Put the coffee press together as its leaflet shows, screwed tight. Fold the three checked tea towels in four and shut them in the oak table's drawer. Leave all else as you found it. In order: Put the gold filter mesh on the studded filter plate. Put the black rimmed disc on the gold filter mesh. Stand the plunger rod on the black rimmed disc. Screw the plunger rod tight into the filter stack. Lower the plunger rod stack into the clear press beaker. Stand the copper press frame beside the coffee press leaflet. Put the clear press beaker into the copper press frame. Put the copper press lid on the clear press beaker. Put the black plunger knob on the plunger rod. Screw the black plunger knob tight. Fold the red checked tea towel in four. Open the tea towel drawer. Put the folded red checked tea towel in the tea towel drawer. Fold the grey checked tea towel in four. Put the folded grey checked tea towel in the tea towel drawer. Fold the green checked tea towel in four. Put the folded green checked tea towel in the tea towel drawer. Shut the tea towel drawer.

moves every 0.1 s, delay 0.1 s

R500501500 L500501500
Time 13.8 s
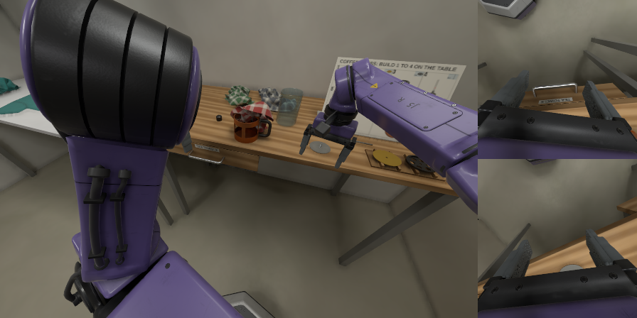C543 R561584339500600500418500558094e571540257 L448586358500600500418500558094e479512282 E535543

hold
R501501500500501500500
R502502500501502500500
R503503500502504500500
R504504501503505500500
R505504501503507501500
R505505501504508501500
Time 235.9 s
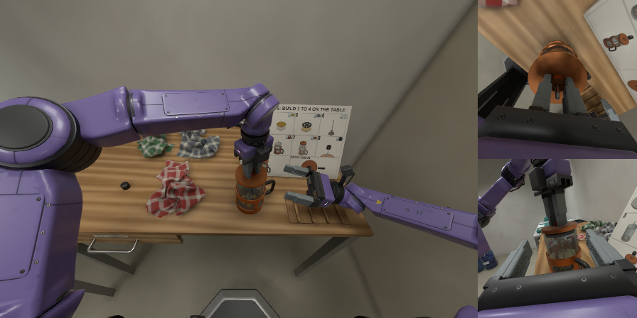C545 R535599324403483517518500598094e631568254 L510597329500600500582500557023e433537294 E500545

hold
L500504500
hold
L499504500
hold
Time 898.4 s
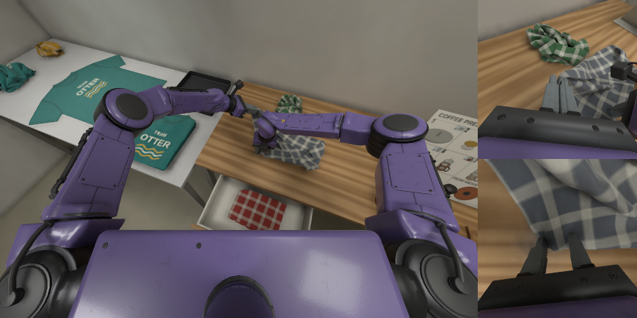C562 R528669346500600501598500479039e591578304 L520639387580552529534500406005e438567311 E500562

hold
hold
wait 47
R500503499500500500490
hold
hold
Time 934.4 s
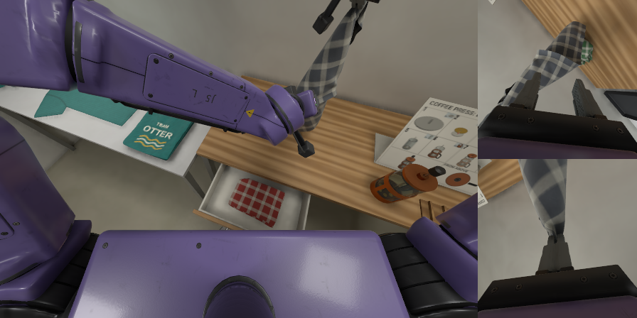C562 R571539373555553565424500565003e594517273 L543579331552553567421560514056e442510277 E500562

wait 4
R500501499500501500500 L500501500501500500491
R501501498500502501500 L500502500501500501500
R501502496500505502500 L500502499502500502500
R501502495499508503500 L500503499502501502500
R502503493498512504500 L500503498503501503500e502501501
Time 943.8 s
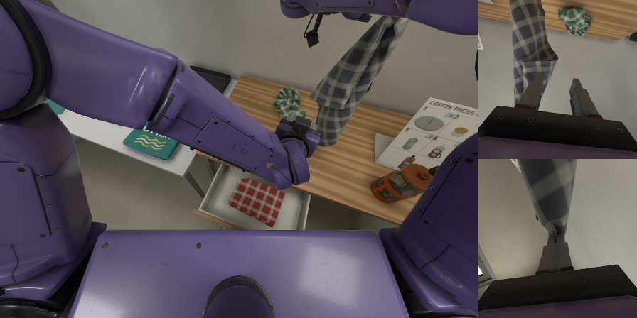C562 R582535356598515511489500599003e550508271 L545588326542538582411501545047e457514278 E500562

hold
hold
hold
hold
hold
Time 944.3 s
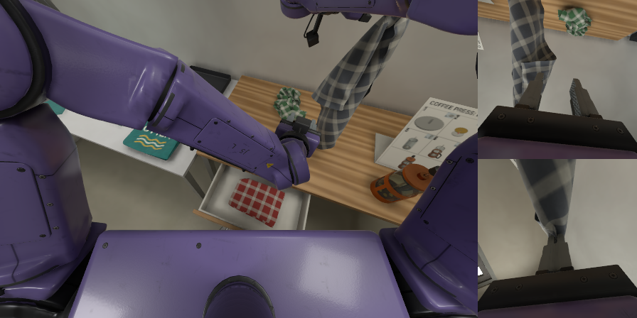C562 R582535356598515510489500599003e550508271 L545588326542538582411501545047e457514278 E500562

hold
hold
hold
hold
hold
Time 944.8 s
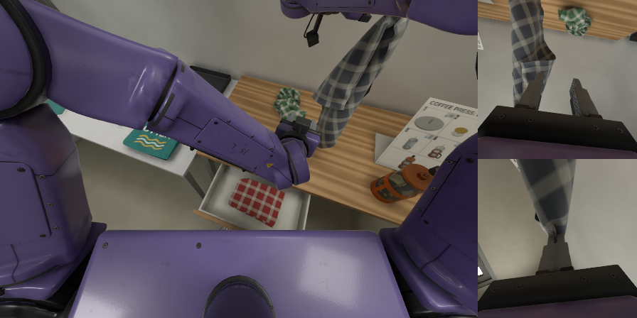C562 R582535356598515510489500599003e550508271 L545588326542538582411501545047e457514278 E500562

hold
hold
hold
hold
hold
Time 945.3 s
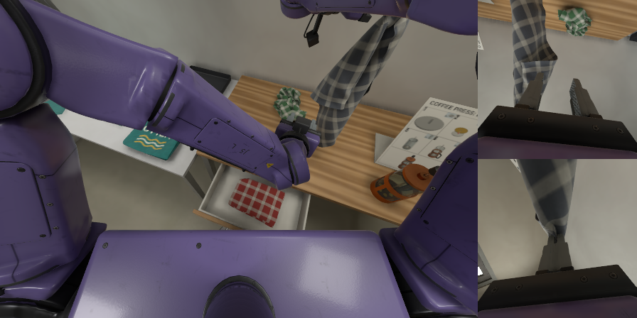C562 R582535356598515510489500599003e550508271 L545588326542538582411501545047e457514278 E500562

hold
hold
hold
hold
hold
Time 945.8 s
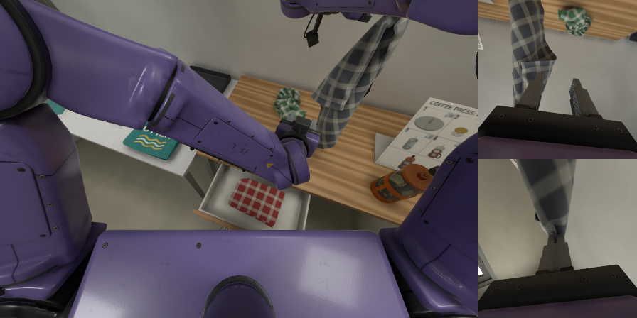C562 R582535356598515510489500599003e550508271 L545588326542538582411501545047e457514278 E500562

hold
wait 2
R503502501 L498502500500500501495
R507504502500499501500 L496504500500501501500
R515508505499498502500 L491508501500503501500
R521512508499497504500 L488511501499505501500
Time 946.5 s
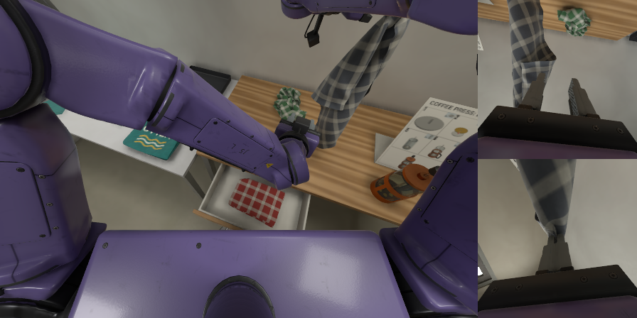C562 R583535356598515510489500599003e550508271 L544588326542538582411500545042e457514278 E500562

R526517510499496505500 L483515502499506501500
R529520512499496506500 L480517502499507501500
R528524511499495507500 L476521502498508501500
R525526510499495508500 L475522502498509502500
R517528507499495508500 L474524502497509502500
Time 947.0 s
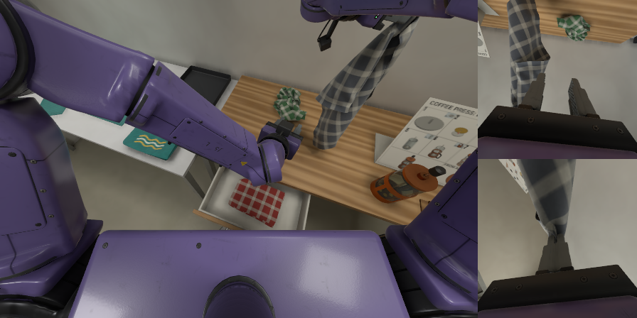C562 R594542360596522515485500599003e561508273 L537594327549540578416499554042e449515283 E500562

R509528504498495508500 L474524501498510502500
R500529501498496507500 L474525501498510502500e463518520
R491529498498496507500 L474525501498510502500e458525522
R483531495499497507500e510503504 L475525501497509502500e454530522
R477532494498497507500 L475525501497509502500e454532519
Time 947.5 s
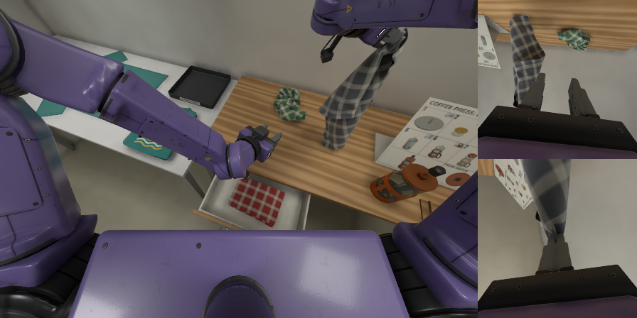C562 R597554362592533521478500598003e569509274 L526604328558544569424499565042e434521291 E500562

R472533492498498507500 L476526500498509502500
R469533490498498507500 L476527500498510502500e459530509
R466532489498498507500 L476529499498509502500e451543508
R465531489498498507500 L475530499498509502500e435567505
R465529489498498506500 L473533499498509502500e429583497
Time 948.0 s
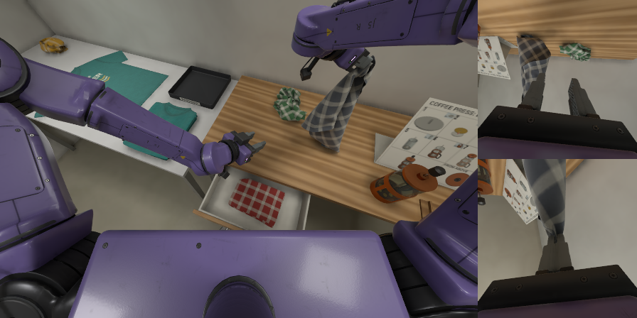C562 R586568358587543523474500597003e571511276 L516616328566548558434499575042e415535297 E500562

R466527490499498506500 L472534500498509502500e434582486
R467526490498498506500 L471535500499509502500e448567478
R469525489498498506500 L474533499499509502500e461551475
R469524488498498505500 L477531498499509502500e471533477
R469524488499498505500 L480528498499509502500e481521482
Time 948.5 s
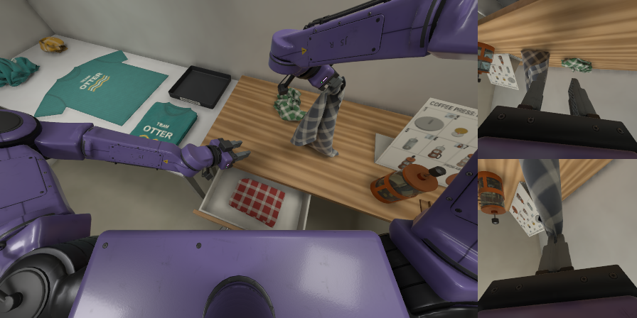C562 R571579354582551524472500596003e569513279 L504630327571551548445499583042e390566292 E500562

R467523488499499505500 L484523498499509503500e488508488
R466522488499499505500 L487519499498508503500
R465520488498499505500 L492512499498507502500
R465518488498498505500 L496506500499505501500
R465515488498499505500
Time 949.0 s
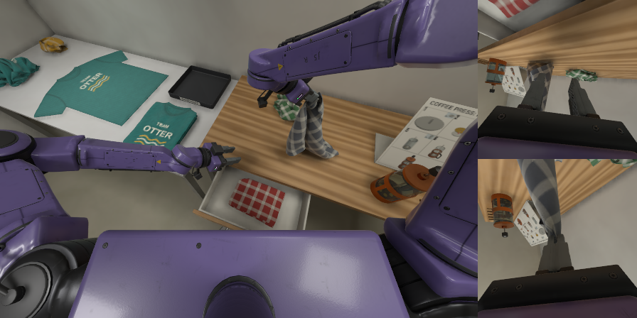C562 R557588349578557525470500595003e565515283 L497639327575555537456499590042e384570287 E500562

R465513488499499505500
R464510488499500504500
R463509488499500503500
R463508488499500503500
R463508488499499503500
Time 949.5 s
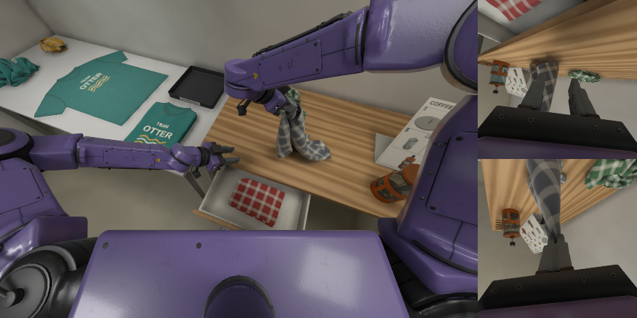C562 R541593344574563524469500595003e558517286 L497639327575555536458499591042e384569287 E500562

R465507488499499503500
R467505489
R472504491499500502500
R476503492
R482502495499500502500
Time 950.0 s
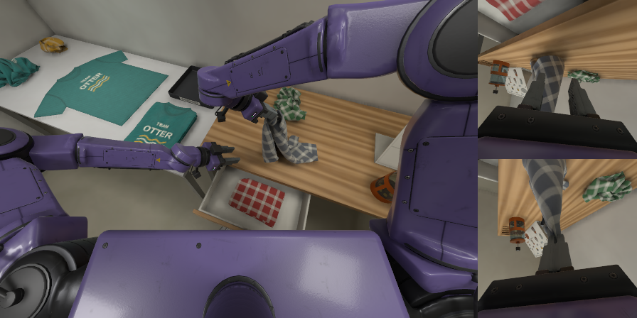C562 R526596339572565524469500595003e549520287 L497639327575555536458499591042e384569287 E500562

R488502496
hold
R498501499
hold
hold
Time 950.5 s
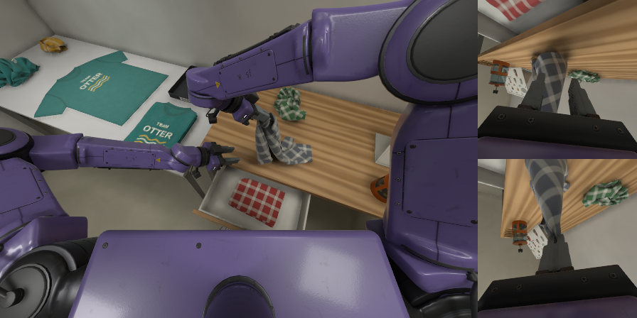C562 R521596337571567523469500595003e547521288 L497639327575555536458499591042e384569287 E500562

R500501500
hold
hold
hold
hold
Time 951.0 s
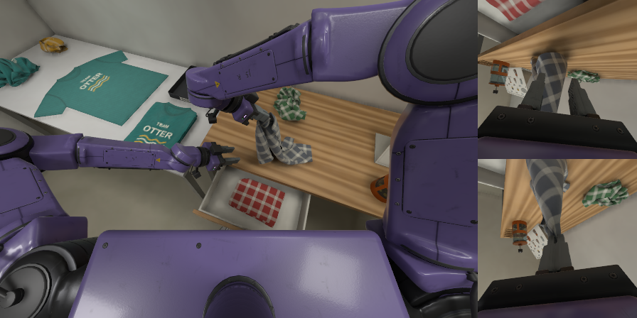C562 R521596337571567523469500595003e547521288 L497639327575555536458499591042e384569287 E500562

hold
hold
hold
hold
hold
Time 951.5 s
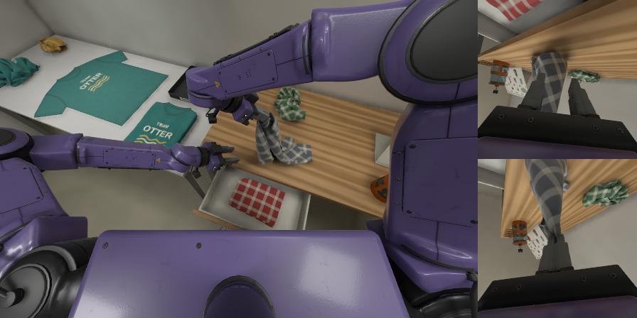C562 R521596337571567523469500595003e547521288 L497639327575555536458499591042e384569287 E500562

hold
hold
hold
R502499501500500501500 L501501500500500500538e498503499
R504496501500499502500 L502501500e500504500
R509491503499499503500 L505501500e500507501
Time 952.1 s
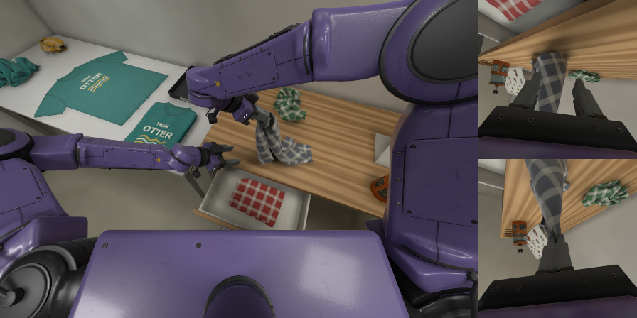C562 R521596338570567523469500595003e547521288 L497639327575555536458499591071e384569287 E500562

R513486504498498505500 L507500500e501507502
R518480506497498507500 L510499500e503510503
R522476507497497508500 L511498500500499499500e504509504
R525471507496496509500 L513498500e505510505
R527468507496496510500 L514498500e507511506
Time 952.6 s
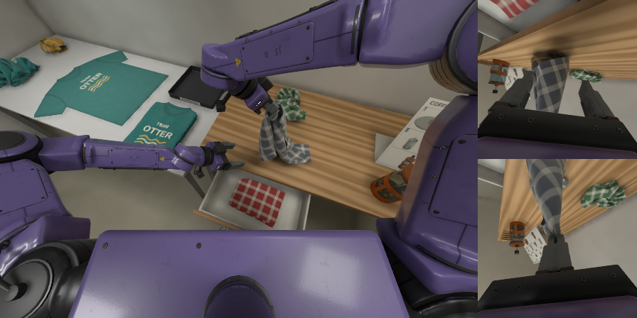C562 R528588340563574523466500594003e557517285 L500639327575555536457500590080e385573288 E500562

R527464507495496512500 L515498501501499499500e508511507
R528464507495496512500 L516498501e508512507
R527463507495496512500 L516498501501499499500e509513507
R527462506495496512500 L516497500500499499500e508513506
R525461505496495513500 L516497500500499498500e510511507
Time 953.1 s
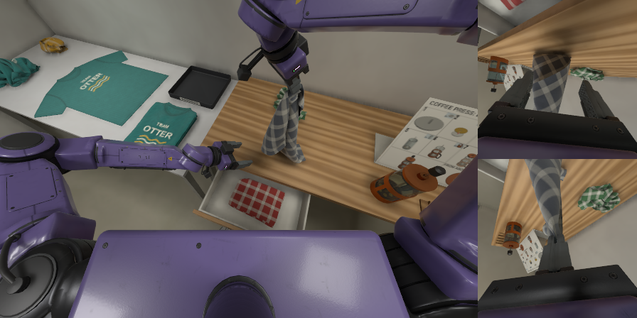C562 R539573343548585521460500591003e575513278 L507637327575554537456499590080e388577291 E500562

R524461504498494514500 L516497501e511509508
R522461503501493516500 L516498501e511508508
R521460504503493518500 L516498501501499499500e511507508
R520459504505492520500 L516498500e511506508
R519459503505492520500 L516498500
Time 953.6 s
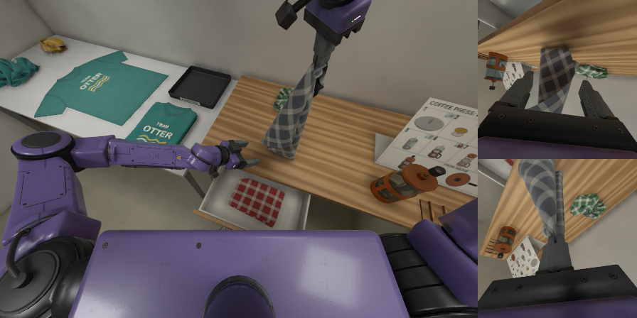C562 R549555345524594524452490587003e590513270 L514636328576552538455500589080e393581294 E500562

R518460502506492520500 L516498501500499499500
R516460502505493520500 L515497501
R514463501505493519500 L514498501500499499500
R513465501504494517500 L512498500501499499500
R511470500504494514500 L510499500
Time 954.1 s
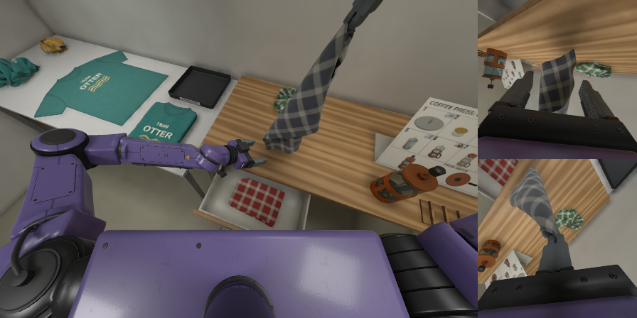C562 R557538345492594532449469580003e603518264 L521635328576551539454500589080e398583298 E500562

R508475500503495511500 L508499500
R505482499503496508500 L506500501
R503489500502498505500 L504500501
R502495500501499503500
R500498500
